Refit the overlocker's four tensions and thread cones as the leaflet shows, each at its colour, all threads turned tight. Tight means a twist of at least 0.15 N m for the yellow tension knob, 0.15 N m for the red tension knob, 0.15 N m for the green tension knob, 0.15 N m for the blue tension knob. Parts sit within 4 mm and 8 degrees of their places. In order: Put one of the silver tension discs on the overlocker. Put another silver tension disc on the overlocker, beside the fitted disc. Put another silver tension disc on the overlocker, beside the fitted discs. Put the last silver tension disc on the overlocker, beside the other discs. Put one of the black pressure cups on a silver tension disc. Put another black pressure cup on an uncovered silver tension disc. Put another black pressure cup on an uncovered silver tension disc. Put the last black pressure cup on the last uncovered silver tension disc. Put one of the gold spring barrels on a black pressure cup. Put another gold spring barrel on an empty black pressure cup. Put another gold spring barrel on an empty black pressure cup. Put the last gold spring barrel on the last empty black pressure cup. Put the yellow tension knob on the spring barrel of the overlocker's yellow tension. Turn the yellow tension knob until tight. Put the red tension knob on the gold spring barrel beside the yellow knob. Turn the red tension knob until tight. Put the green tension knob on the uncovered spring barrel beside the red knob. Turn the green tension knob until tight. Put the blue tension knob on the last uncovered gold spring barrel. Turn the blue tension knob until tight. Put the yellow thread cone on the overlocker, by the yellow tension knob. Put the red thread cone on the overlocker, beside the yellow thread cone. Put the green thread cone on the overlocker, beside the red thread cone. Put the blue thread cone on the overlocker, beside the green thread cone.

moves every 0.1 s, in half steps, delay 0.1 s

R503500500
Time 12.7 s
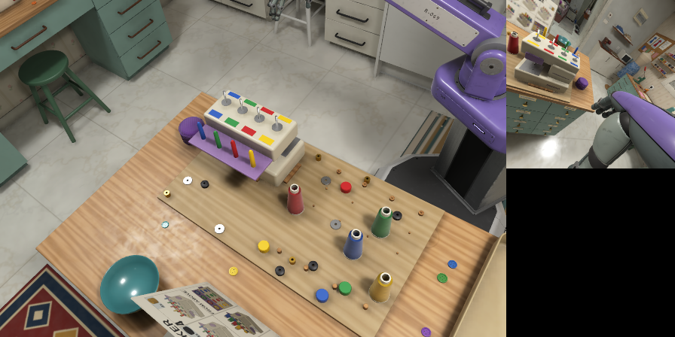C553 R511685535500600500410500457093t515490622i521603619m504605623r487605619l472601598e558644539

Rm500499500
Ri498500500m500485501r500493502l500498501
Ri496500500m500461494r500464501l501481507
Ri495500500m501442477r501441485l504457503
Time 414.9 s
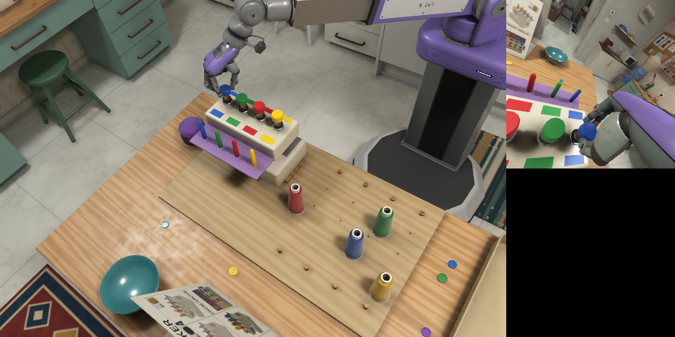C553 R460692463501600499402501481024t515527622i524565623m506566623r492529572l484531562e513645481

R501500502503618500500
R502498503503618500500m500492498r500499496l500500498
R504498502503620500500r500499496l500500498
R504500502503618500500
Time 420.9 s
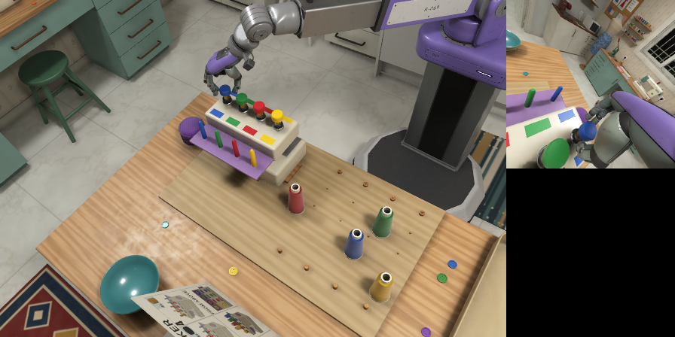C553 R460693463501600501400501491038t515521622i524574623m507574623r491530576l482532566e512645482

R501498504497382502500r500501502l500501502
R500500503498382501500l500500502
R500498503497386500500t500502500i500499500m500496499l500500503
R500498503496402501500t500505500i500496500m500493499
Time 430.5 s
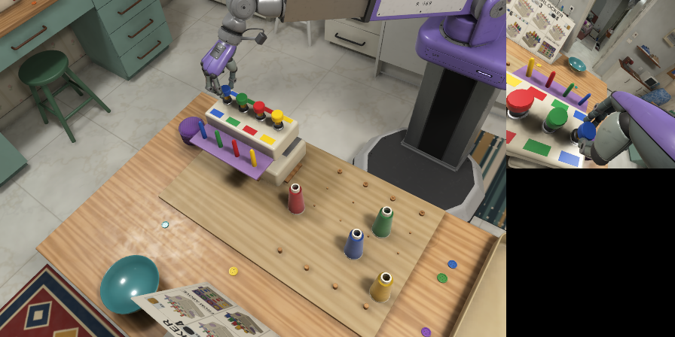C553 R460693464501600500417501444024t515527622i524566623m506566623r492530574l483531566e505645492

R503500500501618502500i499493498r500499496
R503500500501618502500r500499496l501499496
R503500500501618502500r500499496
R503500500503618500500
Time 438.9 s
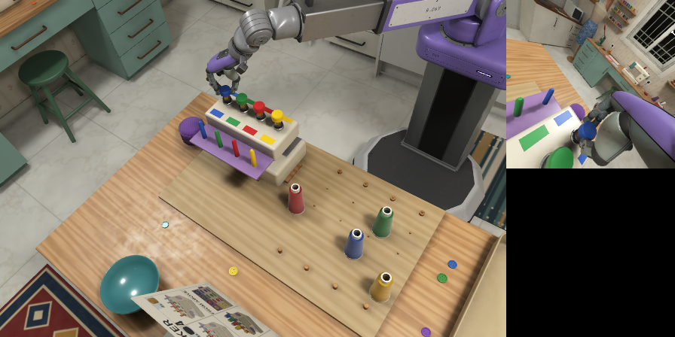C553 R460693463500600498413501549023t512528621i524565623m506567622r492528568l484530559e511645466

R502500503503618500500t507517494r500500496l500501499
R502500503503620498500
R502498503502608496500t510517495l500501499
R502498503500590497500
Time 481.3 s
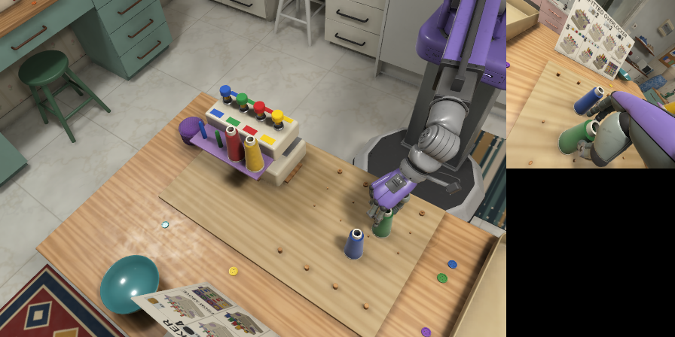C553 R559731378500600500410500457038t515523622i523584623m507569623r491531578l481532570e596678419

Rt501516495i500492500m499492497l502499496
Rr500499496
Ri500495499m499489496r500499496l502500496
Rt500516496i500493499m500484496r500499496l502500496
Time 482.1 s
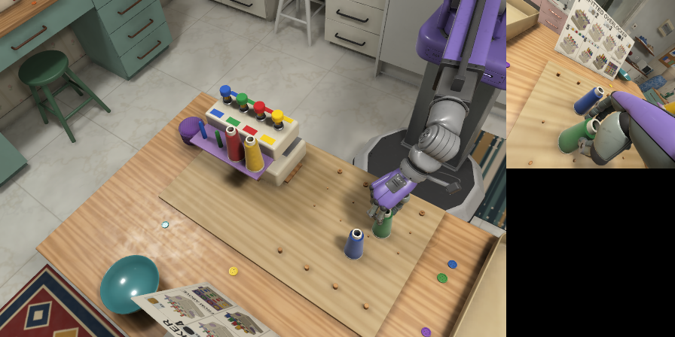C553 R559731378500600500410500457028t516527622i523571623m506569624r492529570l484530561e596678419

Rt500519494i499498500m500483494r500499496l500500498
Rr500499496l500501498
R500500503i499497500r500500496
R500490503t500520493
R500476503
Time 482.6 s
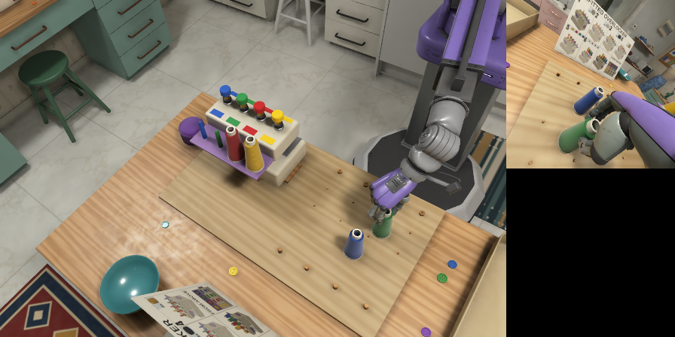C553 R559731378500600500410500457028t516527622i523571623m506570624r492528566l483531557e596678419

R500454503i500497499m499482493r500501497
R496436505t499521493
R485418514
R468410524
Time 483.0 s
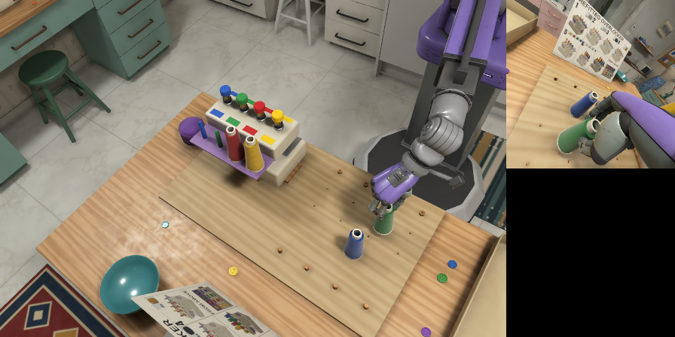C553 R559721379500600500410500457028t516528622i523571622m505569624r492529564l483531557e595668420

R449410535
R435418543
R425424551
R421430554
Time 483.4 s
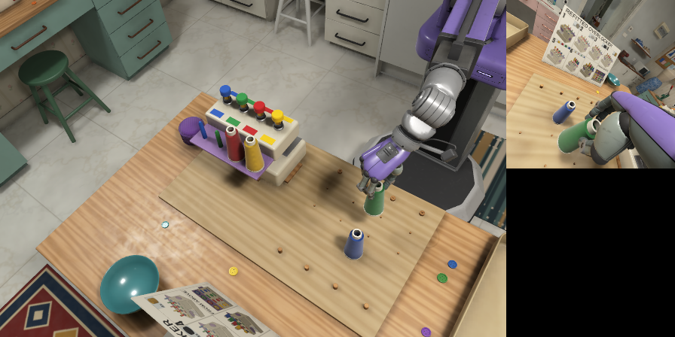C553 R548703386500600500410500457028t515528622i523571622m505570624r492529564l483531557e585654426

R419436555
R416440555
R416442555
R414442559
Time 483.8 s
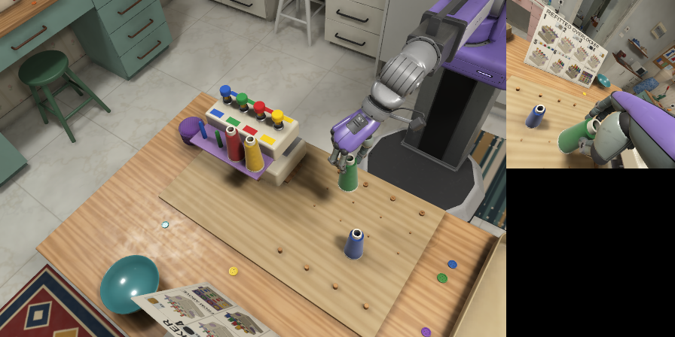C553 R532690396500600499410500457028t515528622i523571622m505570624r492529564l483531557e571644435

R414444559
R414444559t498520493m500481493
R414444559
R413444557
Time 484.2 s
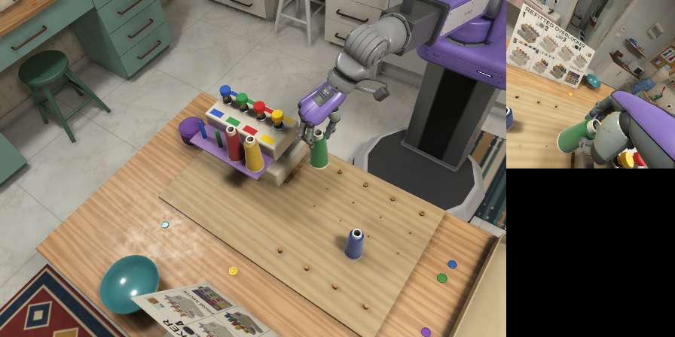C553 R515679408500600499410500457028t515528622i523571622m505570624r492529564l483531557e557634444

R412446556
R409448553
R408452551
R404454549
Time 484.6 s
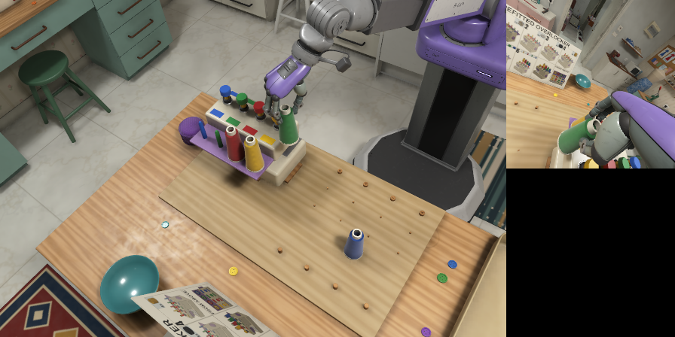C553 R497668418500600500410500457028t514528622i523571622m505570624r492529564l483531557e540624451

R402458546
R398464541
R392474536t500520493m500480492
R391486531
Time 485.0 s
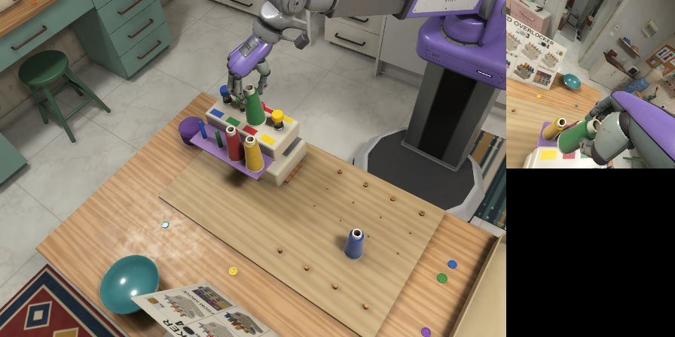C553 R480661426500600500410500457028t514528622i523571622m505570624r492529564l483531557e526618456

R398508524
R412530519
R438550511
R465560506
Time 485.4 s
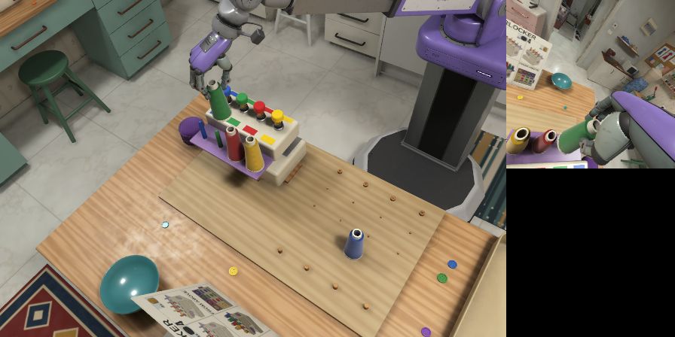C553 R457663431501600500410500457028t514528622i523571622m505570624r492529564l483531557e504620460

R488554501
R498540501
R504522502
R504512502
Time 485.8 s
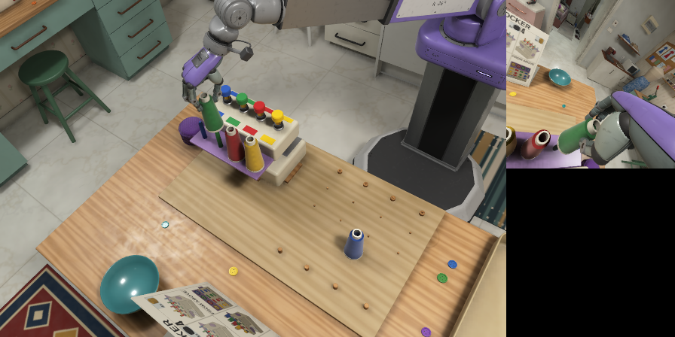C553 R454673432500600500410500457028t514528622i523571622m505570624r492529564l483531557e502628460

hold
hold
hold
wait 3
R503500500
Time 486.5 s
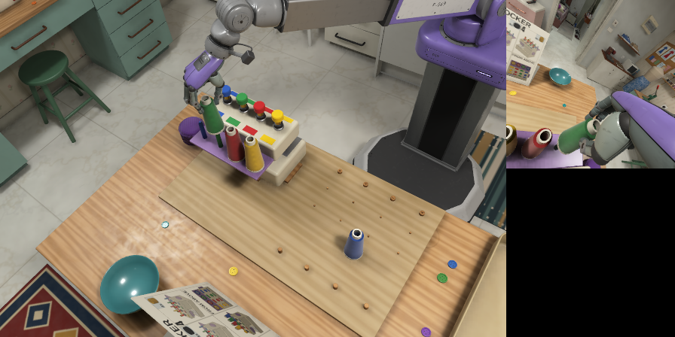C553 R454674432500600500410500457028t514528622i523571622m505570624r492529564l483531557e503628460

hold
Rm500479491
hold
hold
hold
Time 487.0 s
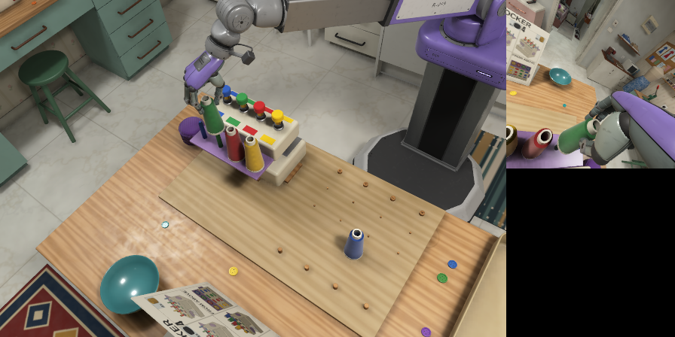C553 R454674431500600500410500457028t514528622i523571622m506570624r492529564l483531557e503629460

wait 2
R505506504501500504500
R506512505500500510500t501520494
R506514505
R504510505
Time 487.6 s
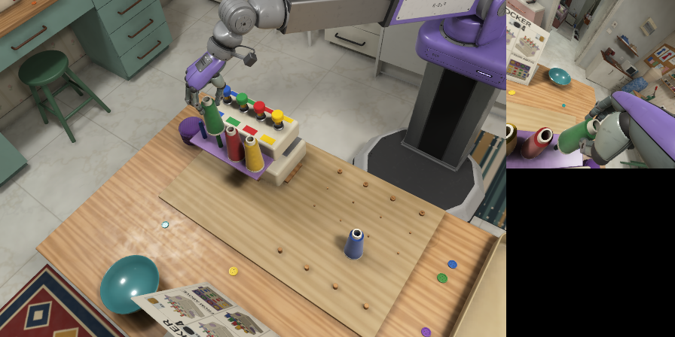C553 R455675432496600500410496457028t514527622i523571622m506569624r492529564l483531557e505631460

R501512502
R501512502
R501510502
hold
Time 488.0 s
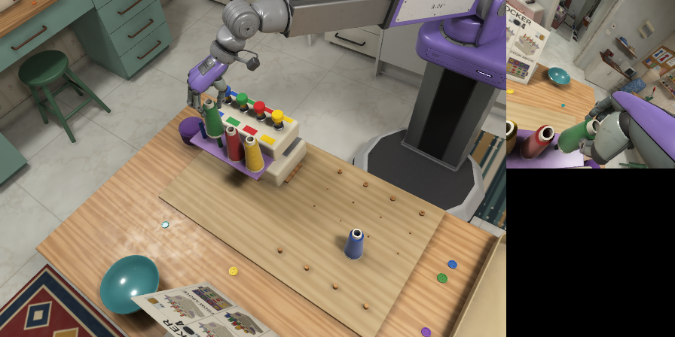C553 R455678432496600500410496457028t515527622i523571622m506569624r492529564l483531557e505633460

hold
hold
R501514502
R501530502
R501544502
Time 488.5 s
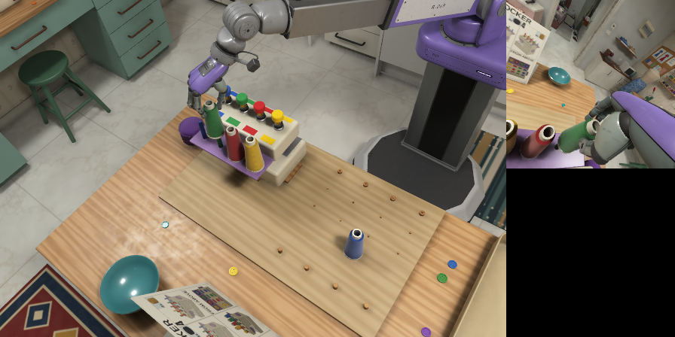C553 R455680432496600500410496457028t515527622i523571622m506569624r492529564l483531557e505636460

R502548503
R502548503
R502546503
R501534502
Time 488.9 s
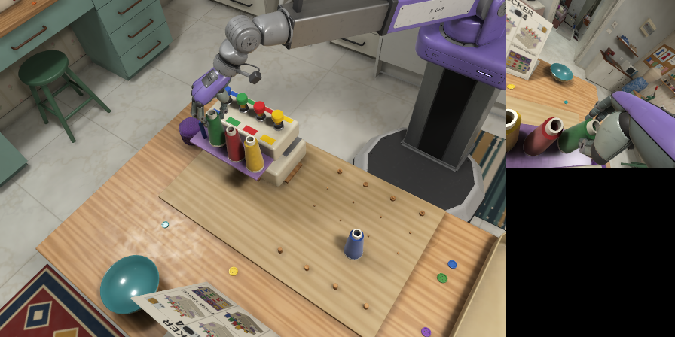C553 R455689432496600500410496457028t515527622i523571622m506569624r492529564l483531557e506644460

R501524502t500516495i499498500m500485494
Rt500505499i500499500m500495499r500500499
Rt500499500i500501500m500501500r500500501l500500501
Rr499500500l499500500
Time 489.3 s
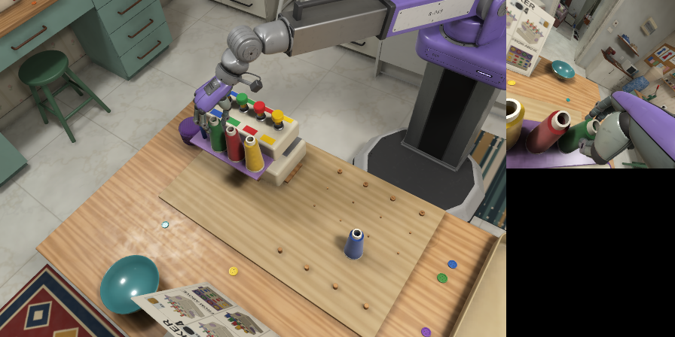C553 R455693432496600500410496457029t515526622i523571622m506570624r492529564l483531557e506647460

Rt500499500i500501500m500501500r500500499l501500500
Ri500501500r500500499l501500500
Rt500497499i500503500m500502499l501500500
Rt500492500i500508501m500507499r500500503l500500502
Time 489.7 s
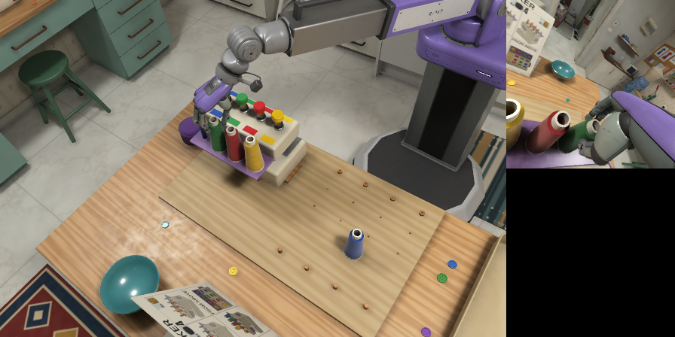C553 R455693432496600500410496457032t515525623i523572622m506572624r492529564l483531556e506647460

Ri500508501m500507499r499501506l499501505
Rt500495500m500504499l500500506
Rm500501500l500501509
Ri501500500r500501503l500500506
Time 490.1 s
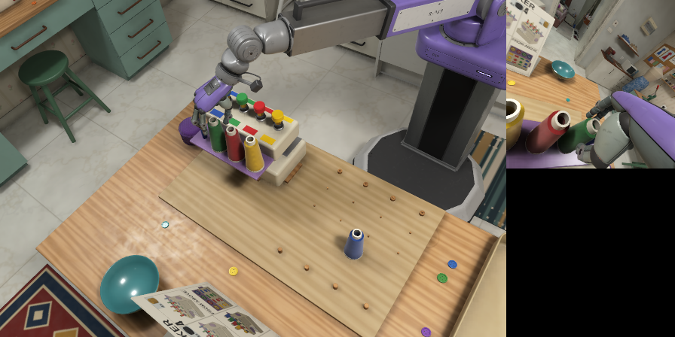C553 R455693432496600500410496457047t514518622i523581623m506578623r492530570l482531561e506647460

Ri501498499r500501503
Rr500501503
Ri500497500r500501503l500501502
Rr500501503l500501502
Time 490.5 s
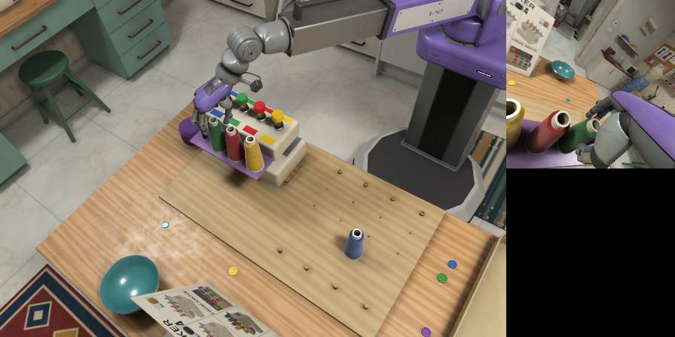C553 R455693432496600500410496457046t514518622i524579623m506578623r492531574l482531566e506647460

Ri500499500l500501502
Rr500500502l500500504
R501494502
R501484502l500500502
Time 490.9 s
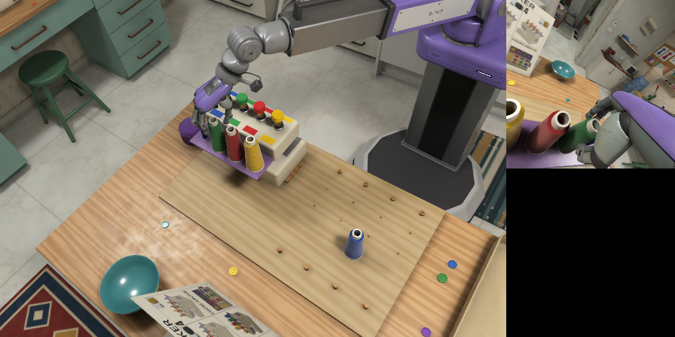C553 R455693432496600500410496457045t514517622i524577623m506578623r492532577l482532569e506647460

R503468500t501498500i500502500m500502500
R506452498
R519448488
R540454470t500499500
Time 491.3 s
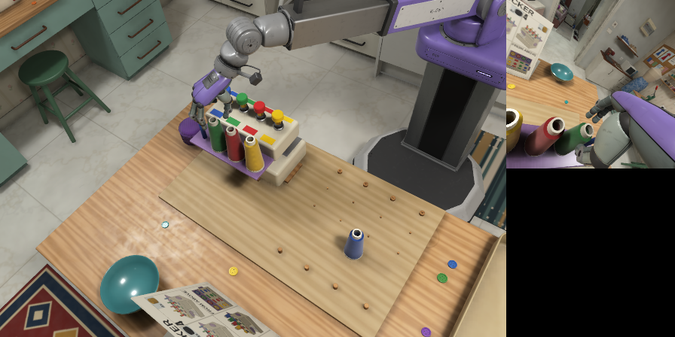C553 R456685431495600500410496457048t515516622i524579623m506580623r492532578l482532570e507639459

R565470449
R579482436
R587492430500500497500
R591500427
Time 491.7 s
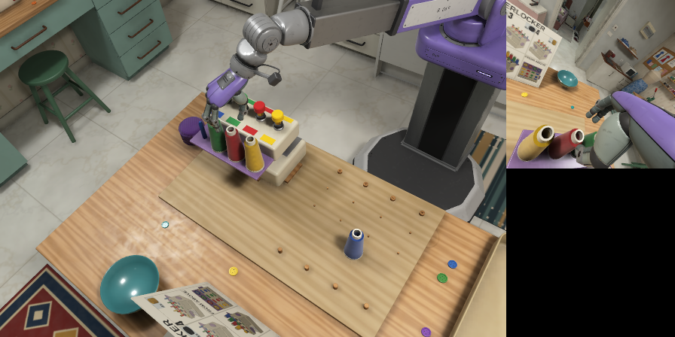C553 R470680419496600500410496457049t515516622i524579623m506580623r492532578l482532570e519635449

R591508427
R590516430
R589522431
R589528431500500497500
